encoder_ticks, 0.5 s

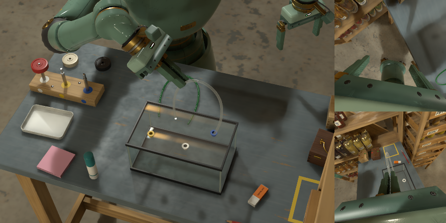R joints 110 48 -52 81 120 -96 23, 679 -265 297, 59 49 -64, 64 -77 0, 5. L joints 117 36 -83 97 144 -126 108, 547 163 124, 0 0 -100, 0 -100 0, 110. Torso joints 167. Camera 1459 -608 1245, -59 23 -78, 42 90 -6
3300,2599,1451,2972,3416,961,2305,5,3380,2454,1100,3153,3690,610,3272,110,167

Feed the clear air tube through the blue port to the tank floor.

3300,2599,1452,2971,3416,961,2305,0,3380,2453,1100,3152,3690,610,3272,110,167
